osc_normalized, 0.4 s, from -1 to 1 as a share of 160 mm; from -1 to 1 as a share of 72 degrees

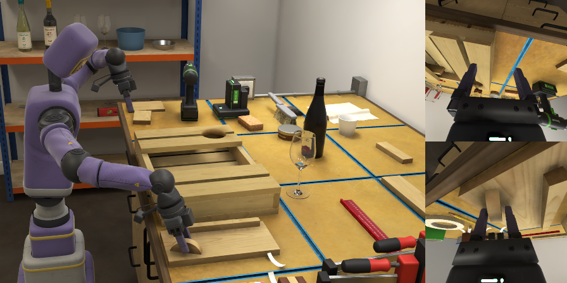R 355 -532 40, 33 -14 -93, 38 93 0, 32. L 287 148 172, 24 -14 -96, 0 99 -14, 68. Camera 113 -1642 803, 24 89 -39, 97 -24 4

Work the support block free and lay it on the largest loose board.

[0.003, 0.008, 0.039, 0.000, 0.000, 0.000, 0.07, 0.000, 0.000, 0.000, 0.000, 0.000, 0.000, -0.99]
